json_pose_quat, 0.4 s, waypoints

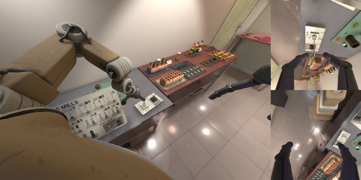R 375 -167 438, 0 0 -100, 0 100 0, 126, tips 0 -74 146, 0 74 147. L 407 198 210, 50 -10 -86, 20 98 0, 39, tips 0 28 146, 0 -28 146. Base. Head 30 48. Camera 84 40 677, 58 33 -75, 50 -87 0
{"right": {"position": [0.375, -0.167, 0.438], "rotation": [0.001, 0.000, -1.000, 0.000], "gripper": 0.126, "thumb": [0.000, -0.074, 0.146], "index": [0.000, 0.074, 0.147]}, "left": {"position": [0.407, 0.198, 0.210], "rotation": [0.265, 0.096, 0.959, -0.027], "gripper": 0.039, "thumb": [0.000, 0.028, 0.146], "index": [0.000, -0.028, 0.146]}, "base": [0.000, 0.000, 0.000], "head": [0.524, 0.839]}

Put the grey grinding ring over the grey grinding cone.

{"right": {"position": [0.374, -0.166, 0.438]}, "left": {"position": [0.419, 0.261, 0.278], "rotation": [0.247, 0.158, 0.955, -0.037], "gripper": 0.041, "thumb": [0.000, 0.029, 0.146]}}
